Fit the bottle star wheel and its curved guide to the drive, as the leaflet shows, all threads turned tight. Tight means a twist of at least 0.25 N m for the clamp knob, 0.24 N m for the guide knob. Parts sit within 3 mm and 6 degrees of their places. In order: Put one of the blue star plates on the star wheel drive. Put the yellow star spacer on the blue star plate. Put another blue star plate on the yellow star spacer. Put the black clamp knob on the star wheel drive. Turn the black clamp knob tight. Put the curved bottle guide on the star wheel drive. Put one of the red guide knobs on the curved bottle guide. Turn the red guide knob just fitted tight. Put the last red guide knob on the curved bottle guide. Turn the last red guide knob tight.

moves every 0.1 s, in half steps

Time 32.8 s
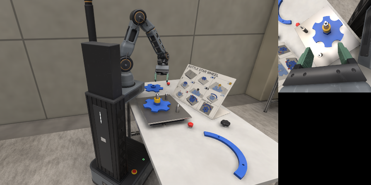C525 R540600516490571431401502516072e496496537

R523476614498434483500
R520482616498432483500
R515488621498432483500
R509492624500432484500
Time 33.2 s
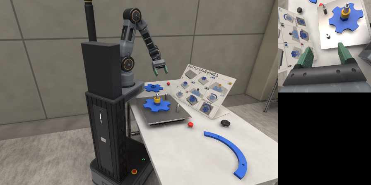C525 R544596538527569433404512474072e488494541

R502498627502432485500
R498506627502434488500
R491520628500436491500
R485532625498440495500
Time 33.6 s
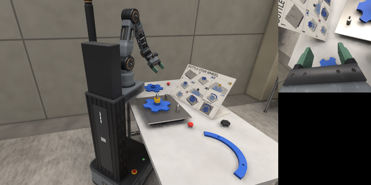C525 R544596567565564458433521429072e485495548

R480548617494444499500
R475566605490450501500
R475586589488456505500
R477600570484462507500
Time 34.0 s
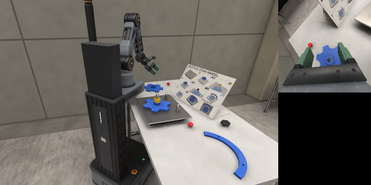C525 R540607588575562478460516410072e488502565

R483612548482468511500
R486614529482476511500
R492598514486486508500
R495574504493492505500
